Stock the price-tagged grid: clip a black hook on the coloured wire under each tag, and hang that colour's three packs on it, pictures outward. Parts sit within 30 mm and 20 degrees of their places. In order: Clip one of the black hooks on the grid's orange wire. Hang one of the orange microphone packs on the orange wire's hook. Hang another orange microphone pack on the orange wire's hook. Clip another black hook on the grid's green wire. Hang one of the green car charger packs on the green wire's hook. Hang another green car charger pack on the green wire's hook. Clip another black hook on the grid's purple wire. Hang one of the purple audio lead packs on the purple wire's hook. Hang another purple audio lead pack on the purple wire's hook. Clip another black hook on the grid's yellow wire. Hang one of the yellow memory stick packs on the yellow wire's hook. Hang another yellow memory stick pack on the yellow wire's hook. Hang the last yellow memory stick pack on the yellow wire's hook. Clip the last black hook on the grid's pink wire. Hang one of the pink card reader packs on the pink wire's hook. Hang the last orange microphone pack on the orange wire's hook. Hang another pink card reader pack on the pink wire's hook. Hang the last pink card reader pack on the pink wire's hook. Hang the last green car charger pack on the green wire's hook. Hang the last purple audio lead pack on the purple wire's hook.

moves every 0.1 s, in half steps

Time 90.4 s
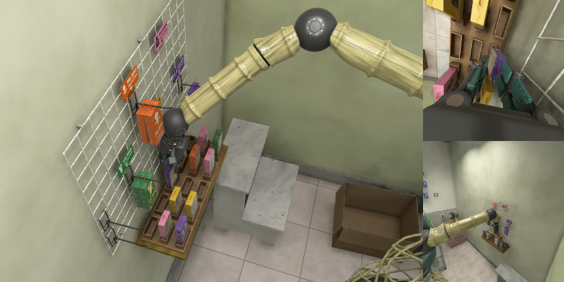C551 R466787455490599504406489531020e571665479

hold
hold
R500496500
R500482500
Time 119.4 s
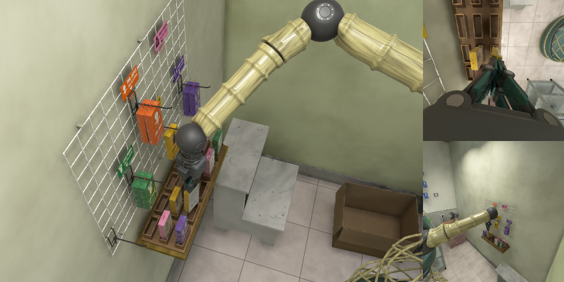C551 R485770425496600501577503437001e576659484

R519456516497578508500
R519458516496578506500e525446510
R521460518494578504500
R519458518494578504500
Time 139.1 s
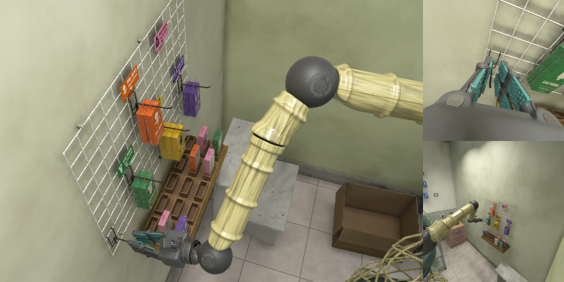C551 R450757369410530531532500595016e556655416

R490502503
R498500502500500500500
hold
R498498500
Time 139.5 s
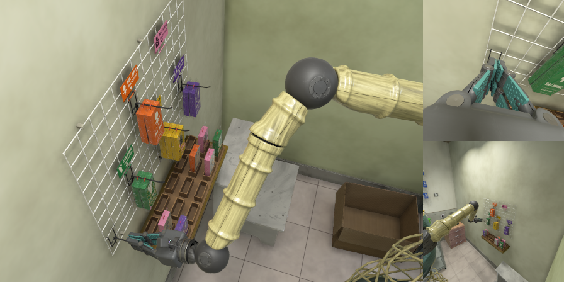C551 R448757369410531530532500595002e556655416

R498488500
R498476500
R500468502
R504468500
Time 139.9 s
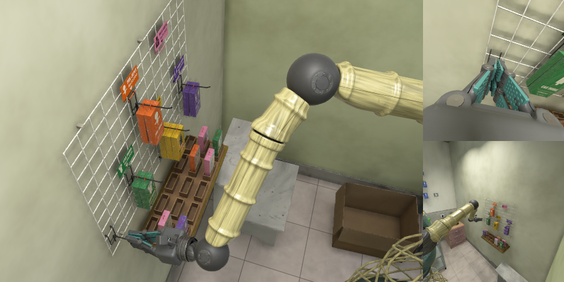C551 R448753369410531530532500595002e557652417

R523478492
R549486486e508476507
R581484492e513462515
R600474506500500500500e520446524
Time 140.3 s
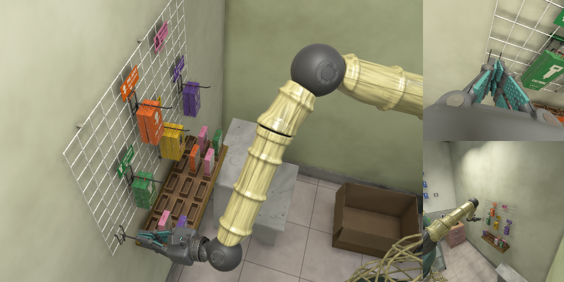C551 R459749367410531530532500595002e559646419

R600460528500500498500e527434540
R590448551
R577440568500502498500
R566438579500502498500
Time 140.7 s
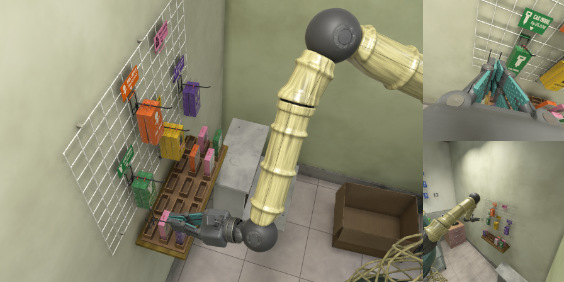C551 R477740375410532530531500595002e566630430

R555436587e553432586
R547434590500500498500
R541434593
R537432595498502498500
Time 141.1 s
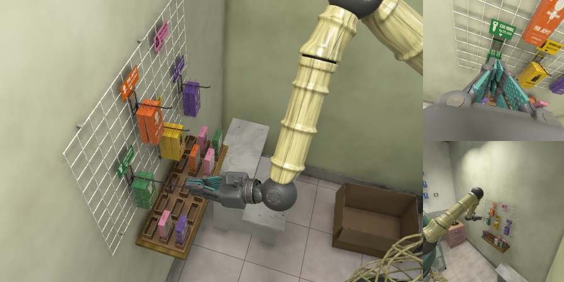C551 R490724396410533529531500595002e579615449

R533432597e577448592
R528432598500502498500e583454593
R522434600e586458587
R518434598500500498500e590464583
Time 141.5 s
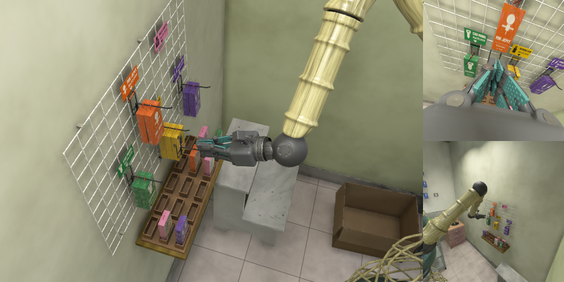C551 R497710418411535530532500595002e597605469

R516434598500500498500e596468582
R514434599500500498500e596476576
R508434601500502498500e595480572
R504434601500502498500e591486563
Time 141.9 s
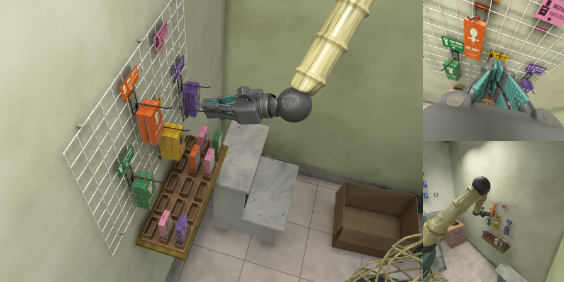C551 R500695440412537529531500595002e619599487

R498436600500500498500e588490555
R490438600500500498500e581492546
R478440597e562496533
R467448590500502498500e541496519
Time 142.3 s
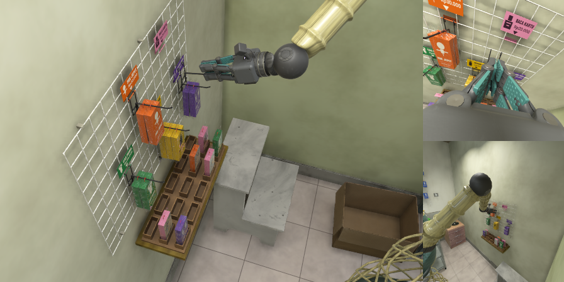C551 R497682462412538529531500595002e636598497

R456462571
R454478547
R464488525
R477496510500500500500
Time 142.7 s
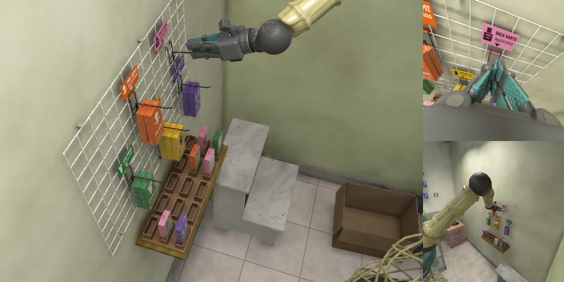C551 R488676474413539530532500595002e637597497

R492498501
hold
hold
R500500498
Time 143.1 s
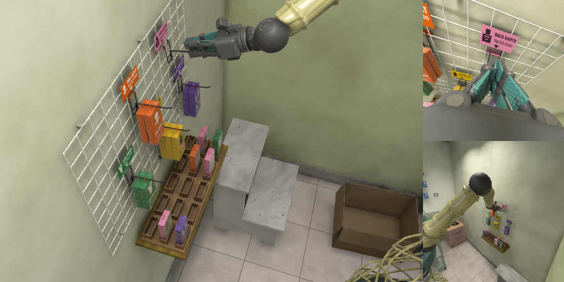C551 R487676475413539529532500595002e636597497

hold
hold
R500500496
hold
R500498496
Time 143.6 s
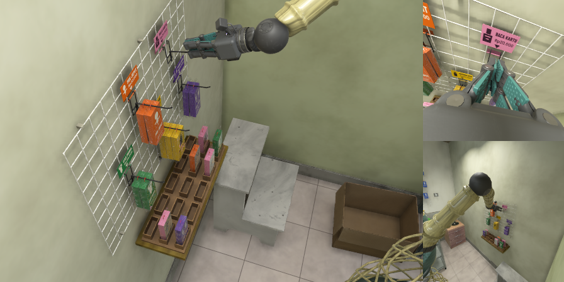C551 R487677475413539529532500595002e636597497

hold
hold
hold
R492500499498500500500
R484502501
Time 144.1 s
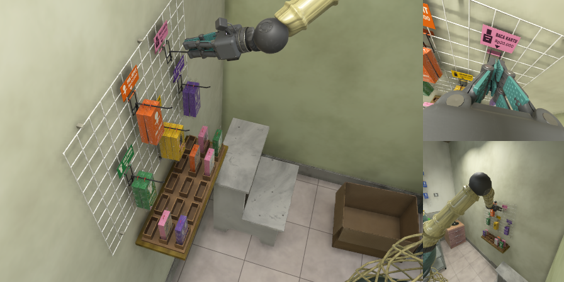C551 R486676474413539529532500595002e635597497

R480502502498500500500
R482502503498500502500
R492508501
R502516498
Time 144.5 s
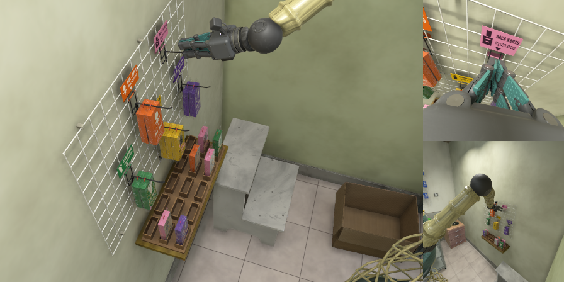C551 R483677475413539529532501595003e633599497

R502520498500498502500
R502516498502498504500
R502510498502500504500
R502510498
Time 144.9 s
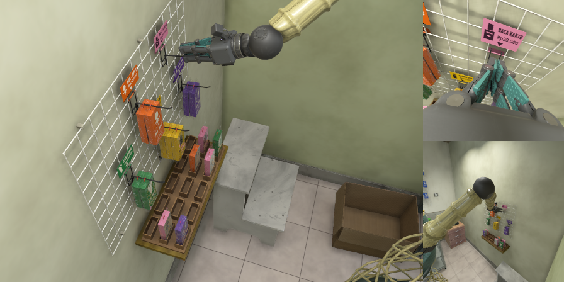C551 R484681475411537528531502595002e632602500

R504506496502500504500e501516516
R506502496502500506500e502520520
hold
hold
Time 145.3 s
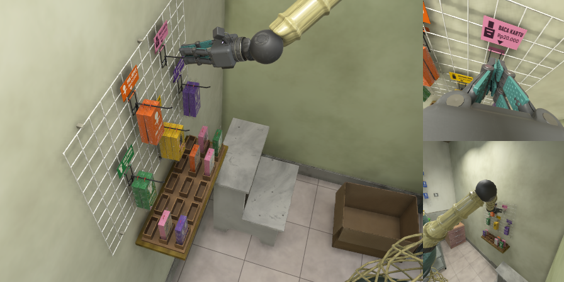C551 R484682475410534529531502595002e631605502

hold
R502498496500500500500
hold
hold
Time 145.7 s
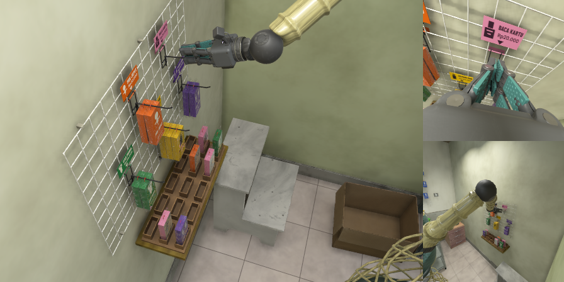C551 R484682475410534529531502595002e631605502

hold
R500498498
hold
hold
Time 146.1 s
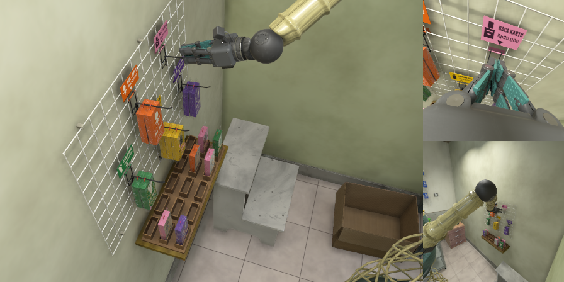C551 R484682475410534528531502595002e631605502

hold
R502500498500500500514
hold
hold
